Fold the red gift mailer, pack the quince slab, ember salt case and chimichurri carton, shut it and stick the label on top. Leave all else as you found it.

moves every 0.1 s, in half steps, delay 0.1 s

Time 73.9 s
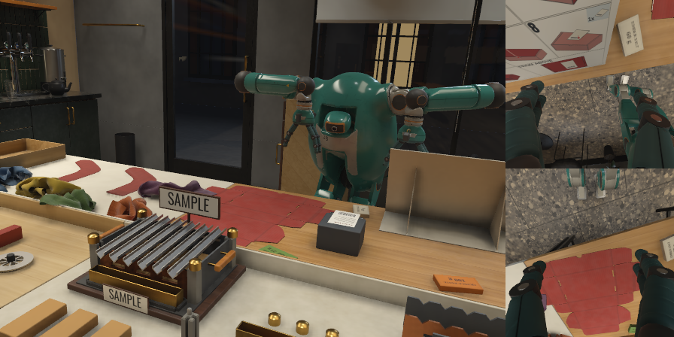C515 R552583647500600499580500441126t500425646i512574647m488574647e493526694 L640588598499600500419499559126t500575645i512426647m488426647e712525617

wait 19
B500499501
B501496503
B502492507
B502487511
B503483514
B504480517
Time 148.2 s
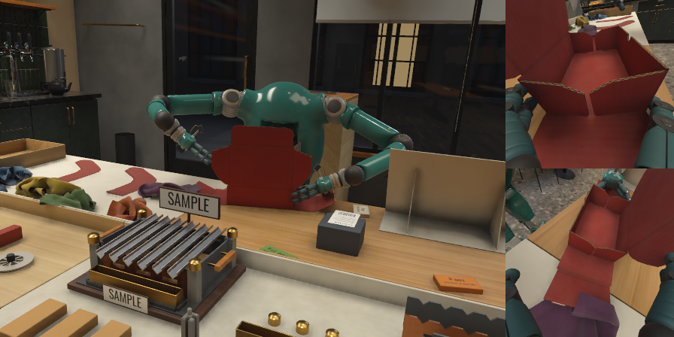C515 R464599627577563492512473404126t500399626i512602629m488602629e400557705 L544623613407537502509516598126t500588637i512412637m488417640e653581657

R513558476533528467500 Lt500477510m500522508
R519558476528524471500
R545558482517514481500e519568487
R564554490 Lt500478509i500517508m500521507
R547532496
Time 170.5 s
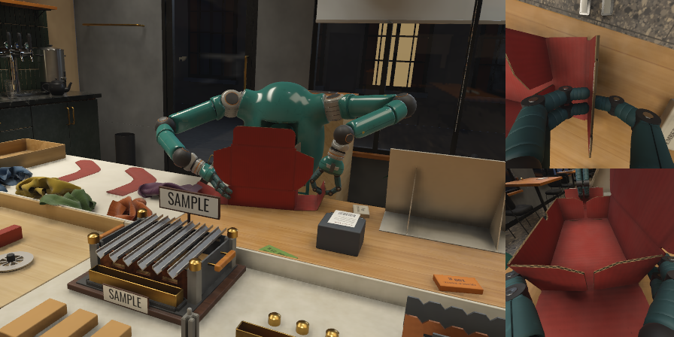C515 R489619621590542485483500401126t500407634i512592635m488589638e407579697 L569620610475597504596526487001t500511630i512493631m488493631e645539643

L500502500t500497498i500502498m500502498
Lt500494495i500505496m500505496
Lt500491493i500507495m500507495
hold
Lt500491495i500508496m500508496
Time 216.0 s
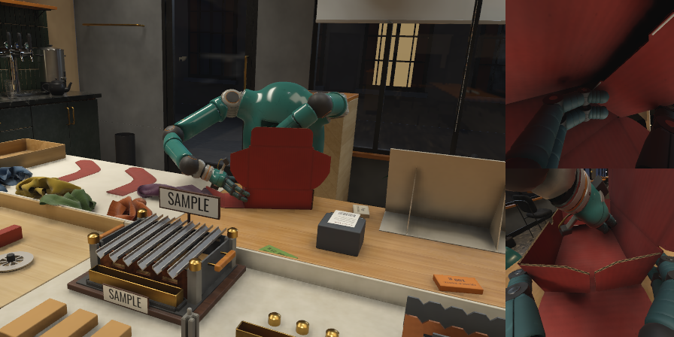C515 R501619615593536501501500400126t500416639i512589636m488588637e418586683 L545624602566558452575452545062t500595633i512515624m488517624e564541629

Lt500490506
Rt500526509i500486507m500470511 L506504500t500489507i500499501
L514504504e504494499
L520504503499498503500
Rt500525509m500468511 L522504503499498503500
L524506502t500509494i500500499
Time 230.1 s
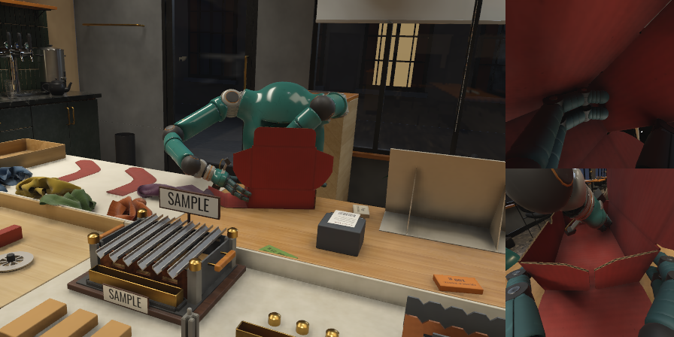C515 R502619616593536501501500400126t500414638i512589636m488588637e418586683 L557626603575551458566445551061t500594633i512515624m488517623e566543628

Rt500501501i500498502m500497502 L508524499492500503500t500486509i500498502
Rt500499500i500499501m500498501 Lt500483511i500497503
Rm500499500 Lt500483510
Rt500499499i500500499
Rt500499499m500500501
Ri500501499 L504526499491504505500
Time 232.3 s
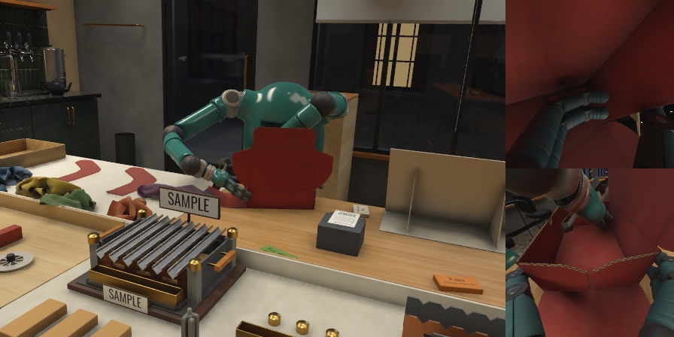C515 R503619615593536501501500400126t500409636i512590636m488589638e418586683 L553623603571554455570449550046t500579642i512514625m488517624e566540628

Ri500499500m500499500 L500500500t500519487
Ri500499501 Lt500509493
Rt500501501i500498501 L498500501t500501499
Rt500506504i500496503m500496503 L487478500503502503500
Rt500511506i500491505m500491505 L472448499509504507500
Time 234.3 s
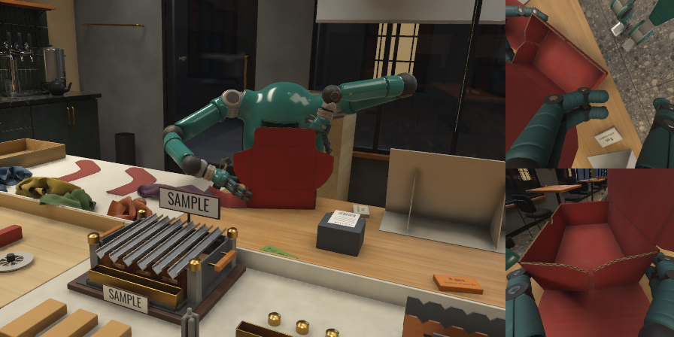C515 R503619615593536501501500400126t500414638i512588637m488586639e418586683 L559587629474597499577521561063t500596632i512514625m488517624e645520650

hold
hold
R512502487
R527502474
R536502468
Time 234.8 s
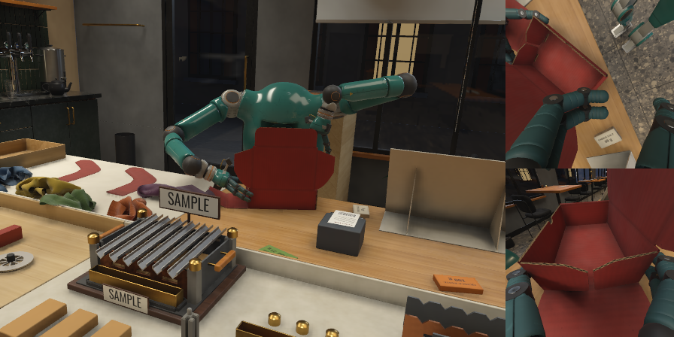C515 R505619614593536501501500400126t500414638i512588638m488586639e419586682 L559587629474597499576521561063t500596632i512514625m488517624e646521650

R538502470
R543502472
R546502473e532498470
R546502475
R545502476
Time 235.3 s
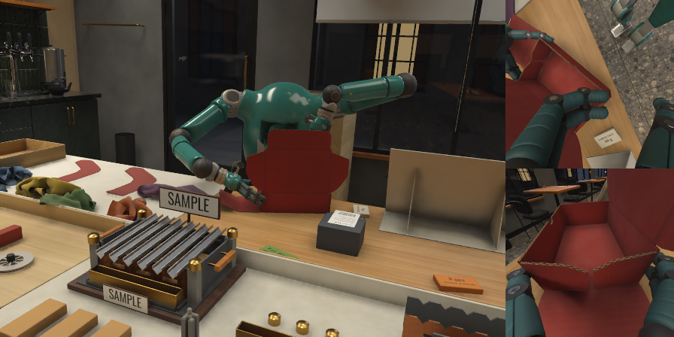C515 R516619606593536501501500400126t500414638i512588638m488586639e428587673 L559587629474597499576521561063t500596632i512514625m488517624e646521650

R529502486
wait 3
Rt500510505i500492504m500489505
Rt500503502i500497502m500496502
Rt500499499i500501499m500501499
Rt500498498i500502498m500502498
Rt500497498i500503498m500503498
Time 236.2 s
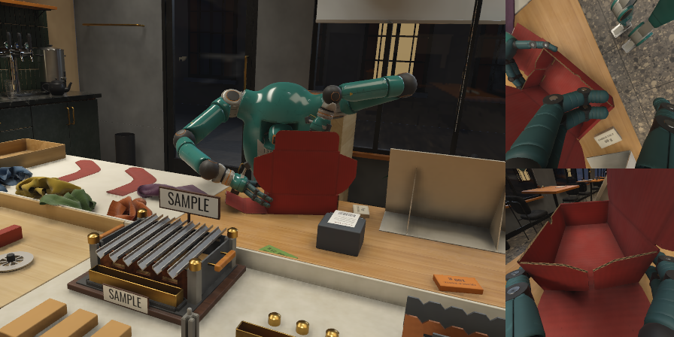C515 R521619603593536501501500400126t500412637i512589637m488588638e432587669 L559587629474597499576521561063t500596632i512514625m488517624e646521650

Rt500496497i500505497m500504497
Rt500489491i500512493m500513492
Rt500489491m500513492
hold
hold
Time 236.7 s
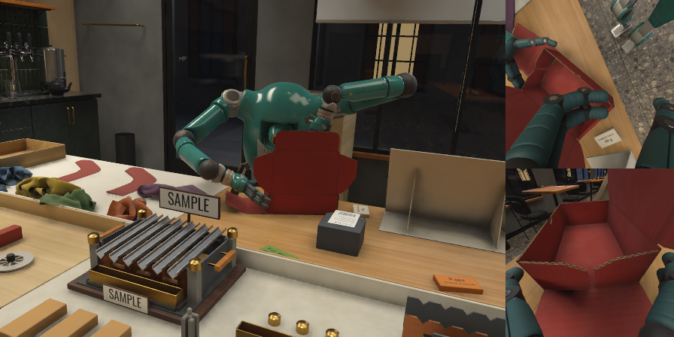C515 R521619603593536501501500400126t500401628i512601630m488601630e432588670 L559587629474597499576521561063t500596632i512514625m488517624e646521650

hold
Rt500499499
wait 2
R494498500
R456492496499500498500
R415486494499498496500
R396474492499498504500e466468512
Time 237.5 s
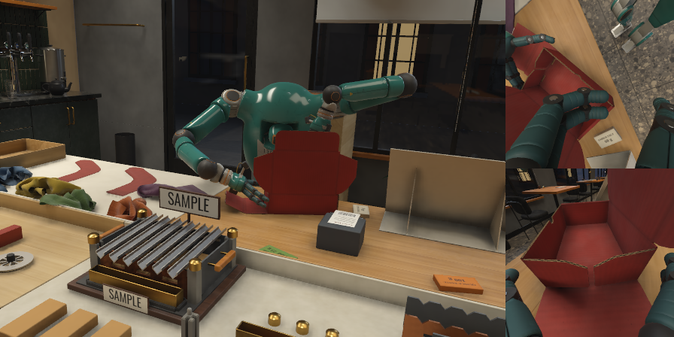C515 R517618603594535501501500400126t500398626i512602629m488602629e431587670 L560587629474597499576521561063t500596632i512514625m488517624e646521650

R399458491499498515500e461444505
R406444486499496532500e466420493
R414444484499494545500e477408483
R424446482491488548500 L500500500
R433460485484480544500
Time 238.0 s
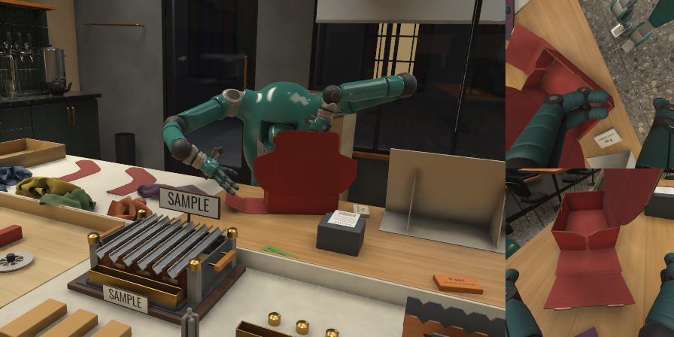C515 R490607600584554503504499400126t500398626i512602629m488602628e422571671 L559587629474597499576521561063t500596632i512514625m488517624e646520650

R451476487474466535500
R465488491469456528500
R472494493466452525500
R470494492464452523500
R470494492466452523500
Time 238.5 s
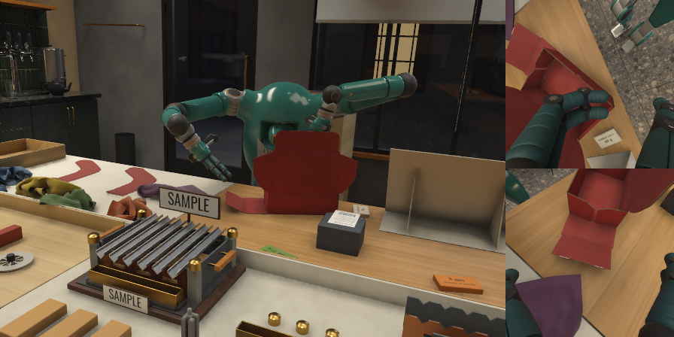C515 R477602597561579508538480410126t500398626i512602629m488602628e424559666 L559588629474597499576521561063t500596632i512514625m488517624e646520650

R470492494466452523500e499474498
R472494493464452523500e493474505
R470494494464452523500
R469494496466452525500
R471496495466452525500
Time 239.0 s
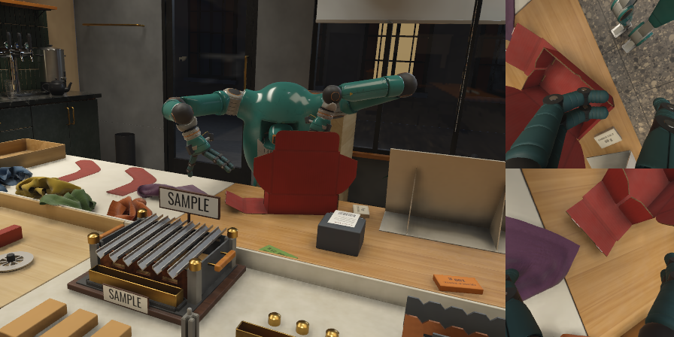C515 R468600595540592502577468446126t500398626i512602629m488602628e424553666 L559587629474597499576521561063t500596632i512514625m488517624e646520650

R470494494464452523500
R468494494465452521500
R469496496466454523500
R471496495467456522500
R482498498479472514500
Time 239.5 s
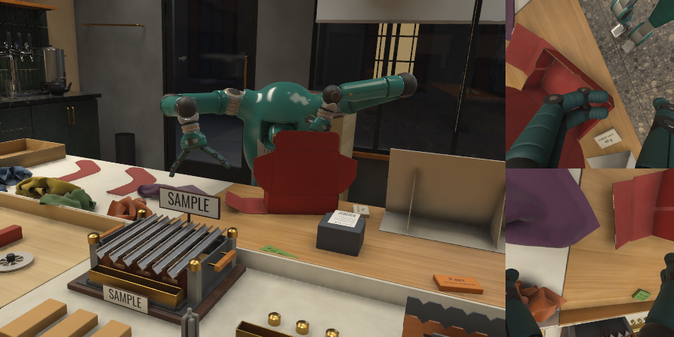C515 R459599593522596484597477496126t500398626i512602629m488602628e418551672 L559588629474597499576521561063t500596632i512514625m488517624e646520650

hold
hold
hold
Rt500507507i500493506m500493506
Rt500512510i500489508m500489508
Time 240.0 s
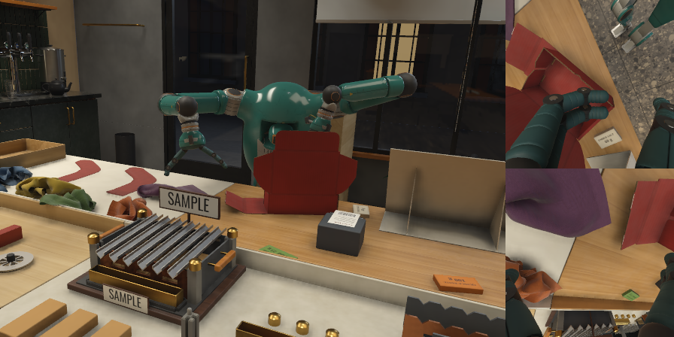C515 R457599593518596477598484509126t500398626i512602629m488602629e416551674 L559588629474597499576521561063t500596632i512514625m488517624e646520650

Rt500513511i500489508m500489508
Rt500514510i500488508m500488508
Rt500514509i500488507m500488507
Rt500515509i500488507m500488507
Rt500515508i500488506m500488506
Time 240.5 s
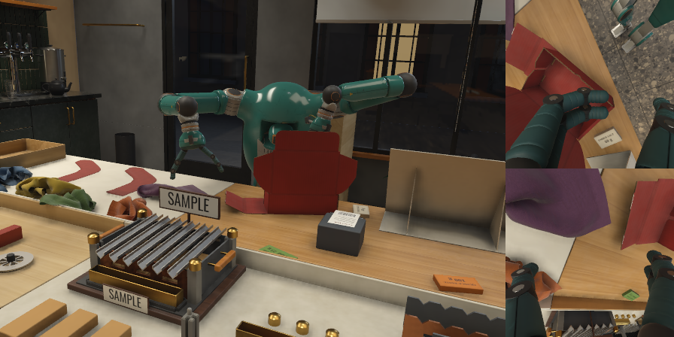C515 R457599593518596478598484509126t500418641i512584641m488585641e416551674 L559588629474597499576521561063t500596632i512514625m488517624e646520650

Rt500516507i500487505m500487505
Rt500513505i500487505m500487505
Rt500509503i500487504m500487504
Rt500507502i500487503m500487503
Rt500507502i500487503m500487503
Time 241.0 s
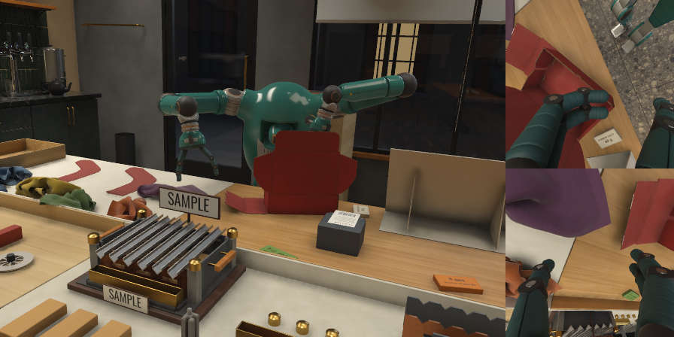C515 R457599593518596478598484509111t500438650i512566649m488566648e416551674 L559588629474597499576521561063t500596632i512514625m488517624e646520650

Rt500507501i500487502m500487502
Rt500506501i500487502m500487502
Rt500505500i500487501m500487501
R498500501t500505501i500487501m500487501
Rt500505500i500488500m500487500
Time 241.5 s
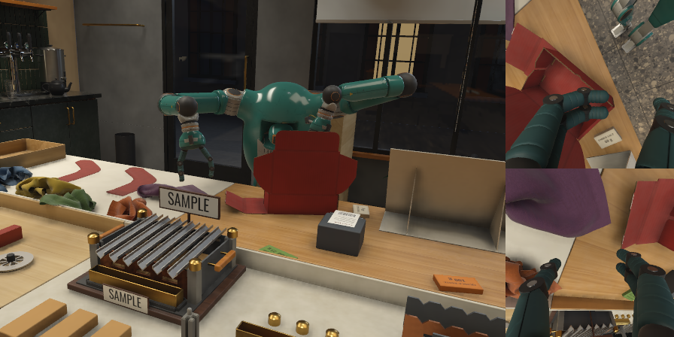C515 R457599593518596478598484509082t500447652i512546652m488547651e416551674 L559588629474597499576521561063t500596632i512514625m488517624e646520650

Rt500505500i500490500m500489500
Rt500504499i500493499m500492499
Rt500506500i500495499m500494499
R501514491499500504500t500507499i500496499m500495499
R506540475502502512500t500507499i500496499m500496499e524506472
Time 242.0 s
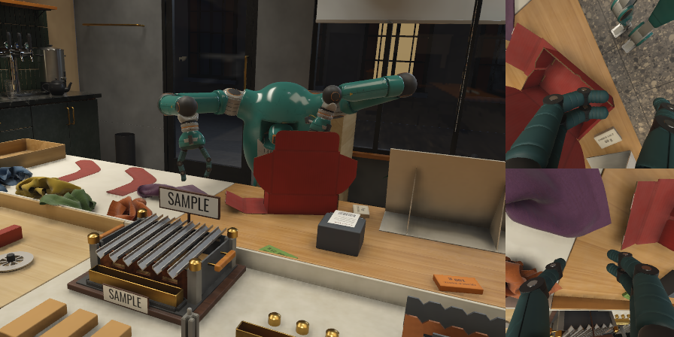C515 R456599593518596477598484509061t500455652i512534651m488533650e416551675 L559588629474597499576521561063t500596632i512514625m488517624e646520650

R510558463504504518500t500506498i500496498m500496498
R511562460503504520500t500506498
R507560472502504516500t500507498i500497498m500497498
R502556489t500507498i500496498m500497498
R499554498t500507497i500496498m500497498
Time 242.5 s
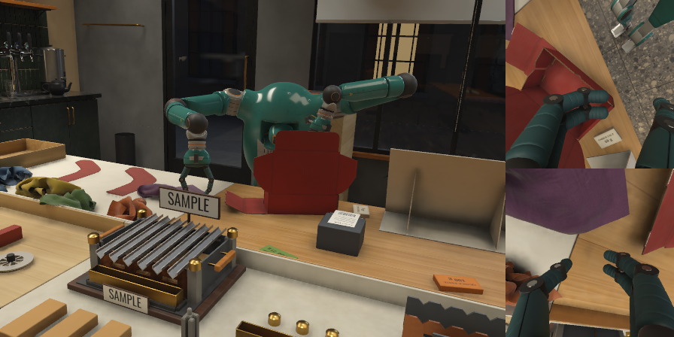C515 R458614584503598480600498506045t500466649i512528648m488527648e425555665 L559588629474597499576521561063t500596632i512514625m488517624e646521650

R500554500t500507497
R497542510
R490520525t500503499
R484502538
R483498542
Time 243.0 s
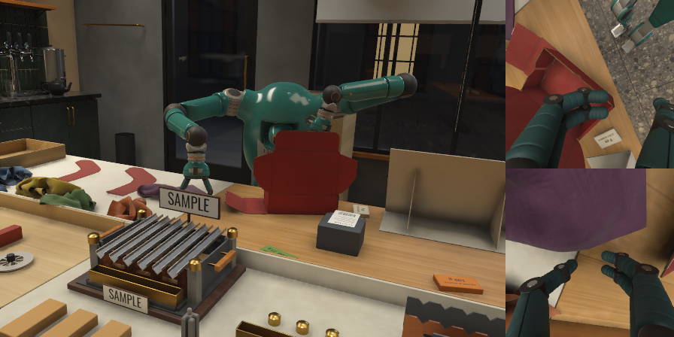C515 R457624588503598479600498506034t500474646i512525647m488525646e424560667 L559588629474597499576521561063t500596632i512514625m488517624e646521650

R483500542e468486530
R484500539
R484500539
R485500541
R483500542
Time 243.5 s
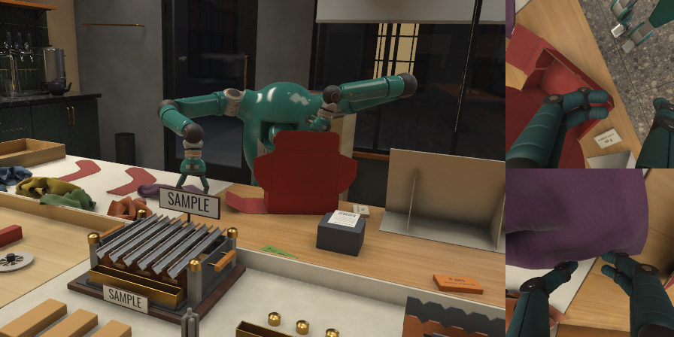C515 R452624599503598479600498506034t500474646i512525647m488525646e415558676 L559588629474597499576521561063t500596632i512514625m488517624e646521650

R482500540
R484500539
R484500539
R488488527
R498466505
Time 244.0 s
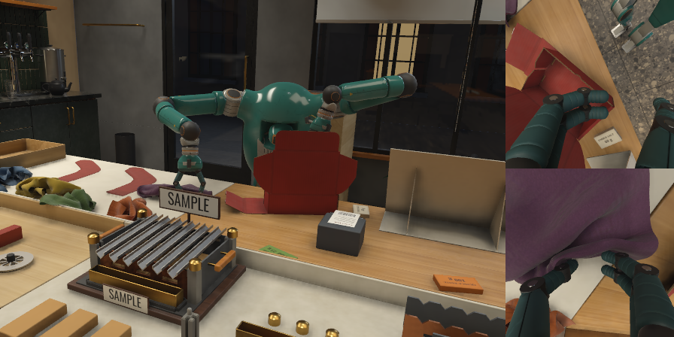C515 R448624610503598479600498506034t500474646i512525647m488525646e408556685 L559588629474597499576521561063t500596632i512514625m488517624e646521650

R504452492504504499500
R502452493508512493500
R499456503514524485500
R492462513518534479500
R490466519523540475500
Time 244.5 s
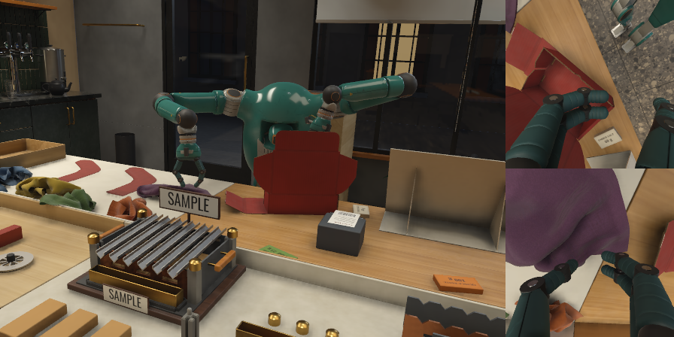C515 R448612610509599486599490493034t500474646i512525647m488525646e408551685 L559588629474597499576521561063t500596632i512514625m488517624e646521650

R490466520524544472500
R490468520524544472500
R489468523524544472500e491486518
R489468523524544472500
R491468522522544473500
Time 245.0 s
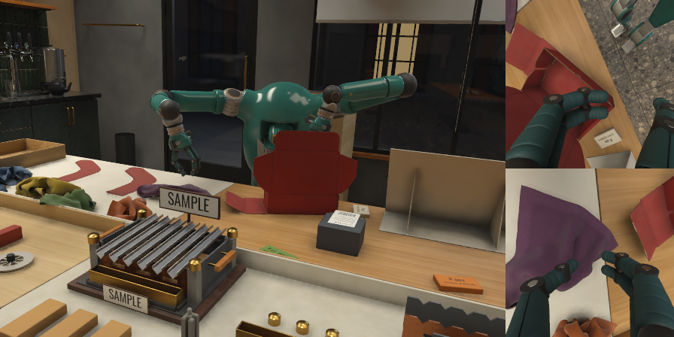C515 R445603616531595499582473450034t500474646i512525647m488525646e406549688 L559587629474597499576521561063t500596632i512514625m488517624e646520650

R493476517519534481500
R496488508509514490500
hold
R500500500500500500500
hold
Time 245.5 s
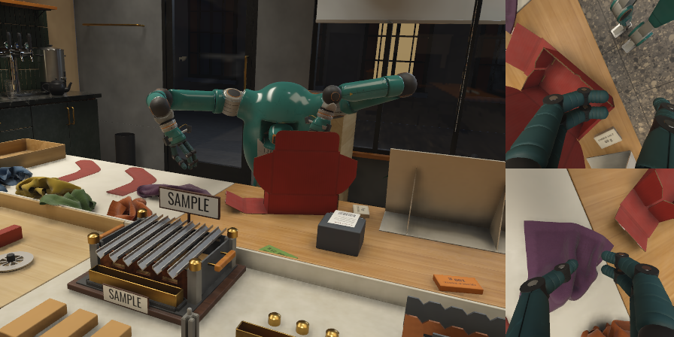C515 R445599619542591503568470433034t500474646i512525647m488525646e405548692 L559588629474597499576521561063t500596632i512514625m488517624e646520650

hold
B501501505
B504502518
B508504536
B512506551
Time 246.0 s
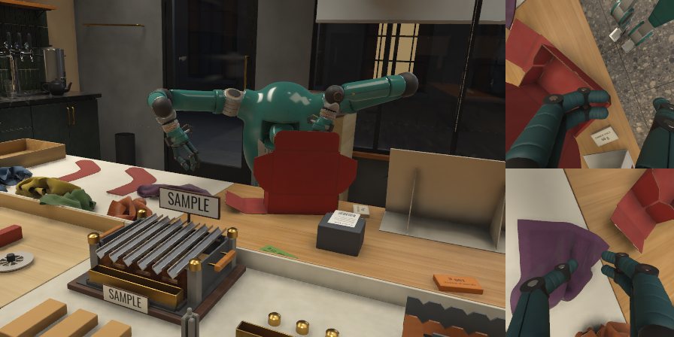C515 R449598615542591504570470435034t500474646i512525647m488525646e406547688 L563587629475597498574521564063t500596632i512514625m488517624e648520651

B514507558
B514506557
R500500500 B511505548
B507504533
B503502514
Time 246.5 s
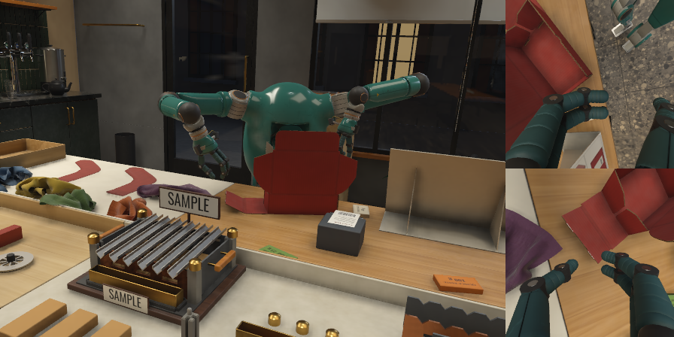C515 R477599592540591512582470450034t500474646i512525647m488525646e420548655 L586588628475597493560521577063t500596632i512514625m488517624e664520667

hold
hold
hold
hold
hold
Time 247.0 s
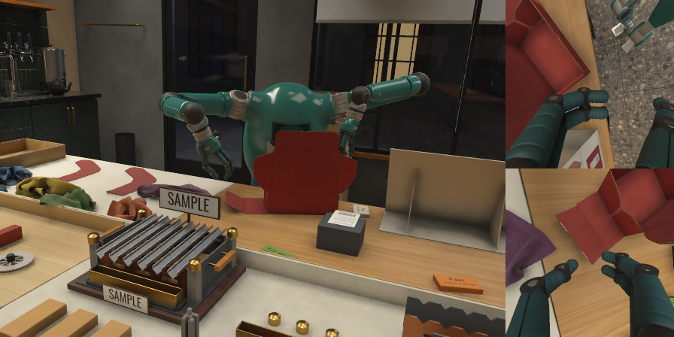C515 R478599591540591512582470451034t500474646i512525647m488525646e422548652 L587588629475597493559521578063t500596632i512514625m488517624e666520670

Li500495504m500496505
Lt500502499i500471520m500472520
Lt500504496i500426523m500432526
Lt500505494i500403506m500401507
Lt500504495i500413486m500409487
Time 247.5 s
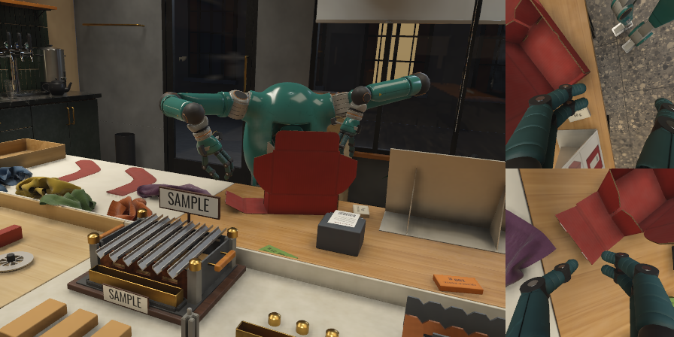C515 R479599591540591512582470451034t500474646i512525647m488525646e422548652 L587588629475597493559521578109t500598630i512470650m488475649e666520670

hold
Li500476485m500473484
Lm500490492
Li500496496
Rt500486501i500494501m500494501
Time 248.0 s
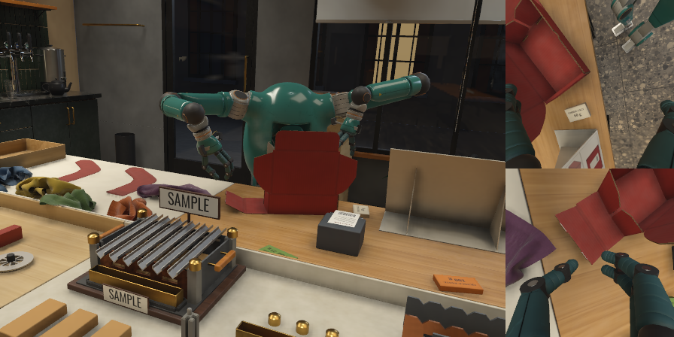C515 R479599591540591512582470451034t500474646i512525647m488525646e422548652 L587588629475597493559521578126t500602626i512399630m488399630e666520670

Rt500484501i500488496m500488496
Rt500484501i500488497m500488497
Rt500484500i500488496m500488496
Rt500484498i500489495m500489495
Rt500484498i500489495m500489495
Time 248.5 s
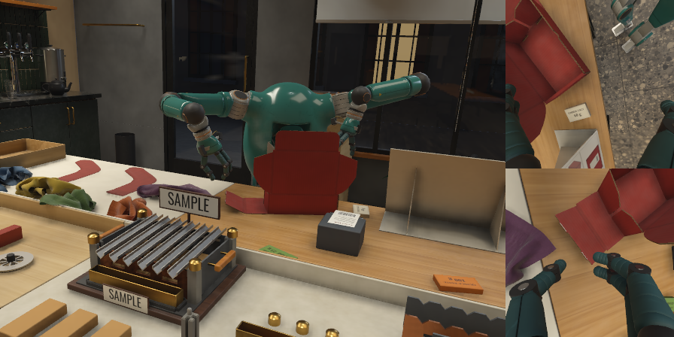C515 R479599591540591512582470451041t500453647i512511643m488511643e422548652 L587588629475597493559521578126t500602626i512399629m488398629e666520670

Rt500484497i500489495m500489495
Rt500487497i500490494m500490494
Rt500489498i500490494m500490494
Rt500492498i500490493m500490493
Rt500494499i500491493m500491493
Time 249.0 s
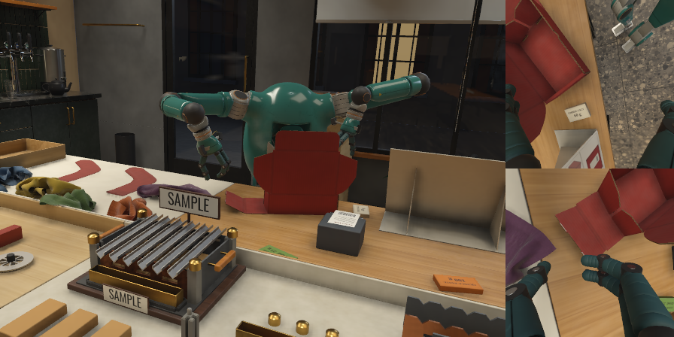C515 R479599591540591512582470451046t500432643i512495635m488495634e422548652 L587588629475597493559521578126t500602626i512399629m488398629e666520670

Rt500495499i500493494m500493494
Rt500495499i500496495m500496495
R499506503504508499500t500496499i500497496m500497496 L508506493504496511500
R496518508512522498500t500496499i500498496m500498497 L521518482511486532500
R495528510516532498500t500496499m500499498 L534528475515480548500
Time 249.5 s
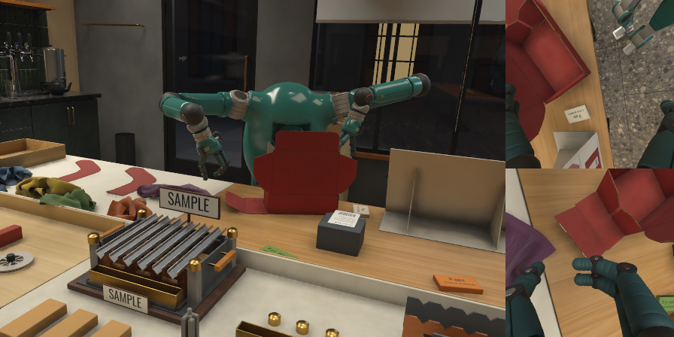C515 R478600591542590513579471447045t500425642i512487626m488486626e422548652 L588588628469595495556522580126t500602626i512399629m488398629e667521671

R495530510518534498500t500496499 L539530472517478554500
R496530512518536498500t500496498 L536530470517478554500
R494530513520536497500t500496498 L536530470516478552500
R495530510518534496500t500495498 L531536468517478549500
R495528510518534496500t500495498 L519544464522476545500
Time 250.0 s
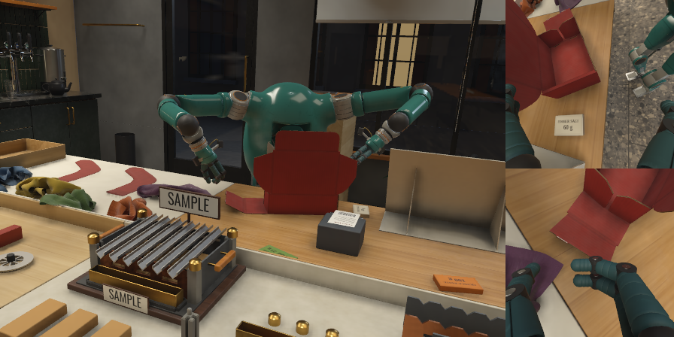C515 R477608595548587514557481420050t500418639i512486624m488486625e420550655 L598596620429571497525529593126t500602626i512399629m488398629e676531682

R495526510516532498500t500494498 L505544466523478536500
R496520508514526497500t500494497 L499538473520484527500e500546475
R498518507510520499500t500493496e496500506 L496530478518488521500e504564486
R499516509510518499500t500493496e496496506 L496530478518488521500e505578496
R498516507512524498500t500494496 L493538475519484525500e501590497
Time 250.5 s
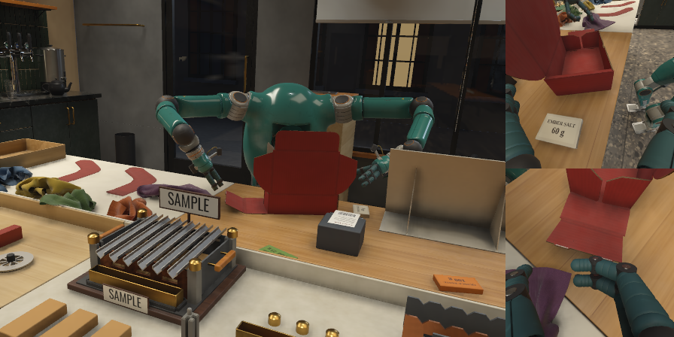C515 R476614597553584512535492407060t500409635i512486624m488486625e417552658 L598606612412548496503514599126t500602626i512399629m488398629e677545677

R498528511516530498500 L486550471523482528500e491608493
R498528511518534498500 L460550476515488520500e484600491
R496528512518534496500 L432548488507494508500e478584486
R497520510512522498500 L442530497e483554489
R497506503504508499500 L477508500
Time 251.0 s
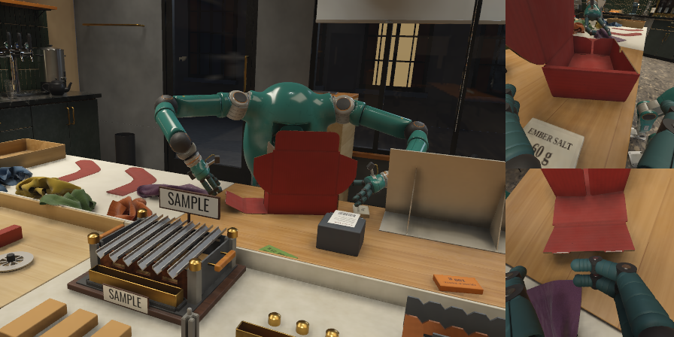C515 R476621600558581509507506400065t500404632i512486624m488486625e415552661 L588619607406534492491499600126t500602626i512399629m488398629e674570675

R500500500500502500500
hold
hold
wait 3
L497500499
hold
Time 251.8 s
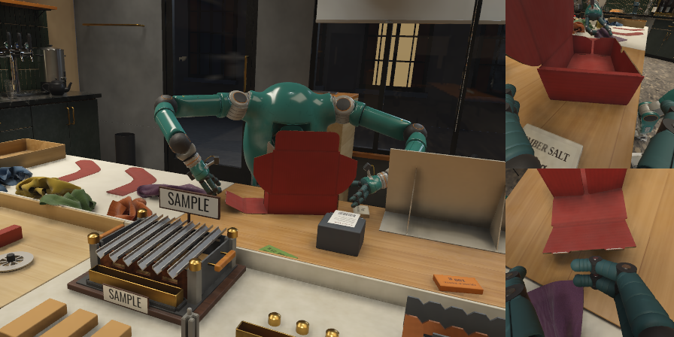C515 R476621600558581509505507400065t500404632i512486624m488486625e415552662 L587619607406534492491500600126t500602626i512399629m488398629e673572674

hold
hold
L478502499
L454506497e485528488
L444508496e480540486
L449508494e481534488
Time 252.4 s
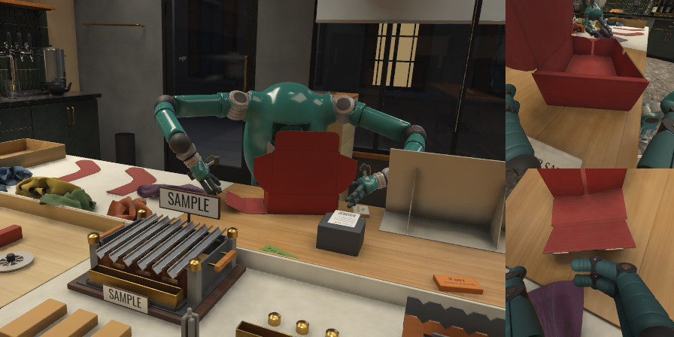C515 R476621600558581509505507400065t500404632i512486624m488486625e415552662 L582619606406534492491500600126t500602626i512399629m488398629e671575673

L470504498
L489502500
hold
hold
Lt500496504i500505503m500505503
Lt500488510i500513508m500513508
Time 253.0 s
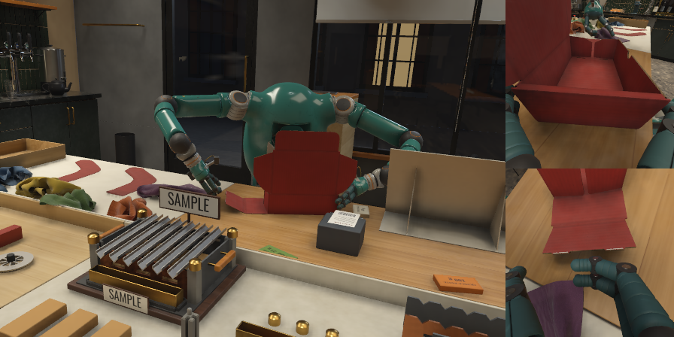C515 R476621600558581509505507400065t500404632i512486624m488486625e415552662 L575621606406534492491500600126t500602626i512399629m488398629e668580671

Lt500488510i500513508m500513508
Lt500488509i500503502m500512508
Lt500501499i500498499m500498499
Lt500501498i500499500m500497498
Lt500499500i500508504m500503501
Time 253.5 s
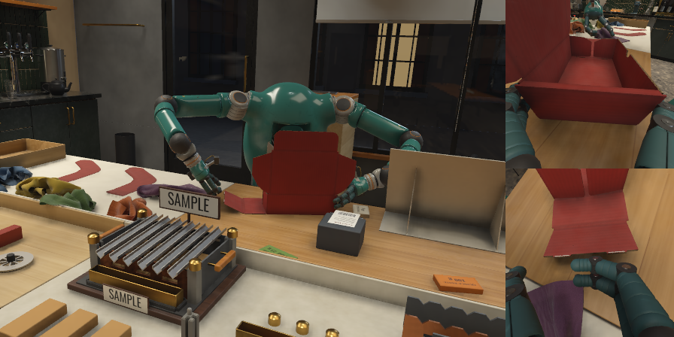C515 R476621600558581509505507400065t500404632i512486624m488486625e415552662 L575621606406534492491500600126t500591635i512407635m488410637e669579671

Lt500493505m500506503
Lt500492506m500506503
Lt500492505m500504502
Li500506503m500504502
Lt500492505i500507504m500506503
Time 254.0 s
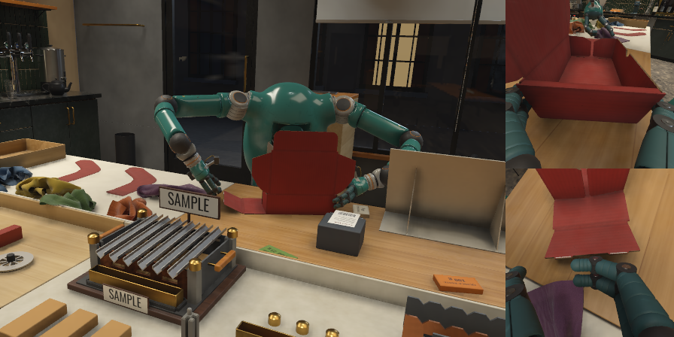C515 R476621600558581509505507400065t500404632i512486624m488486625e415552662 L575621606406534492491499600126t500590635i512410636m488412637e668579671

Li500508504
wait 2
R499518498
R499536496500498500500 L500500500498500501500
R497544497
R501538497500498500500
